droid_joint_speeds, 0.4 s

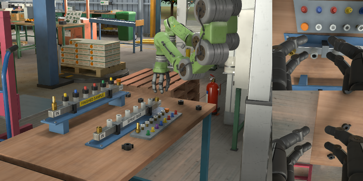R joints 40 -4 76 38 125 141 -5, 432 -495 204, 0 0 -100, 0 100 0, 28, tips 18 -22 147, 18 21 147, -18 21 147, -18 -21 147. L joints -47 -3 47 69 118 150 67, 376 -116 149, 0 1 -100, 13 99 0, 38, tips 18 27 147, 18 -27 146, -18 -27 146, -18 27 146. Torso joints 789. Base. Camera -148 1670 633, 34 -91 -26, -94 -35 0

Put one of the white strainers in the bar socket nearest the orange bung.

[0.00, 0.00, 0.00, 0.00, 0.00, 0.00, 0.00, 0.78, 0.000, 0.000, 0.000, 0.000, 0.000, 0.000, 0.000, 0.000, 0.000, 0.000, 0.000, 0.000, 0.01, 0.09, -0.47, 0.19, 0.37, -0.46, 0.35, 0.70, 0.000, 0.000, 0.000, 0.000, 0.000, 0.000, 0.000, 0.000, 0.000, 0.000, 0.000, 0.000, 0.000, 0.000, 0.000, 0.000]
